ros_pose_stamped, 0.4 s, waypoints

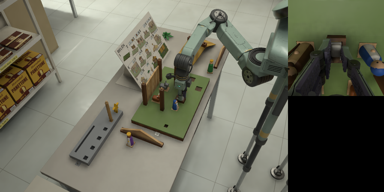R 557 150 66, 0 -1 -100, -2 100 -1, 17. Base. Camera 247 1063 1142, 34 -58 -74, -89 -44 -7
pose: {position: {x: 0.5575, y: 0.1504, z: 0.0655}, orientation: {x: -0.012, y: 1.000, z: -0.006, w: 0.001}}
gripper: {position: 0.0169}
base: {forward: 0.0000, left: 0.0000, turn_left: 0.000}

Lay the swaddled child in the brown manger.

pose: {position: {x: 0.5574, y: 0.1504, z: 0.0641}, orientation: {x: -0.009, y: 1.000, z: -0.004, w: 0.000}}
gripper: {position: 0.0005}
base: {forward: -0.0001, left: -0.0002, turn_left: 0.000}
